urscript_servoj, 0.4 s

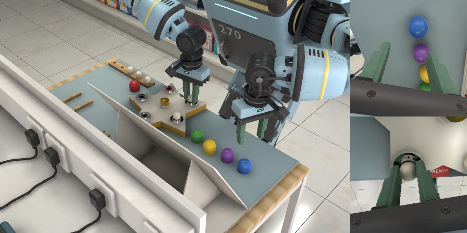R joints 133 11 -113 117 -82 65 91, 358 -5 66, 0 1 -100, 16 -99 -1, 22. L joints 126 61 -99 120 94 -87 -54, 432 283 118, 0 0 -100, 92 -39 1, 51. Torso joints 416. Base. Camera 1117 694 809, -55 -56 -62, -71 71 -1
servoj([2.3272, 0.1955, -1.9696, 2.0411, -1.4382, 1.1272, 1.5936]) # right
rq_move(204) # right
servoj([2.2053, 1.0679, -1.7358, 2.0968, 1.6443, -1.5205, -0.9492]) # left
rq_move(136) # left
set_torso([0.416])
set_base([0.000, 0.000, 0.0000])

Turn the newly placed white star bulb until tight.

servoj([2.3565, 0.1813, -2.0081, 2.0358, -1.4079, 1.0845, 2.3524]) # right
rq_move(215) # right
servoj([2.2018, 1.0654, -1.7378, 2.0949, 1.6424, -1.5182, -0.9489]) # left
set_torso([0.417])
